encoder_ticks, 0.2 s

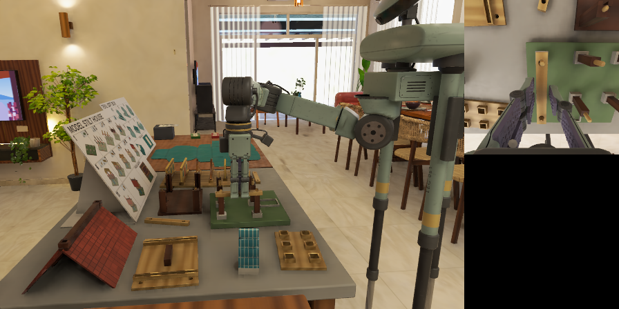R joints 30 104 -81 103 -74 95 -105, 670 194 93, 1 0 -100, 0 -100 0, 23. Torso joints 582. Base. Camera 742 996 384, -7 -97 -24, -100 7 -2
2389,3235,1129,3222,1204,3133,853,23,582,0,0,2048

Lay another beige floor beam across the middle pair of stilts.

2388,3235,1129,3221,1204,3134,853,30,582,0,0,2048
